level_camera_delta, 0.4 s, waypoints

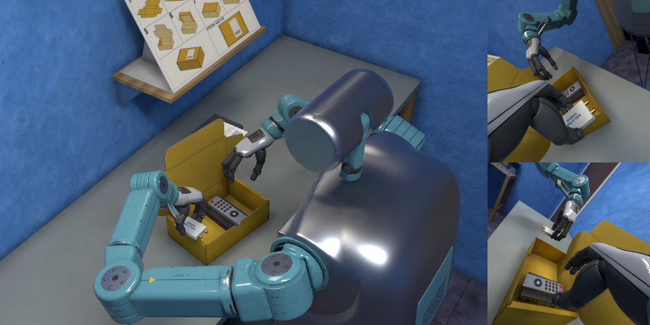R -10 1152 1277, -23 96 -16, -88 -28 -38, 51, tips 15 13 125, 21 79 126, 4 80 125. L -137 1162 1114, 0 100 0, -60 0 -80, 39, tips 15 -17 124, 21 -71 125, 4 -71 124. Base. Camera 2138, 0 65 76, 100 1 0

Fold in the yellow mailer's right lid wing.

R546476540456555521501t500500500i500500500 L527506574501516500485t501481496i500512497m500507498 B500500500
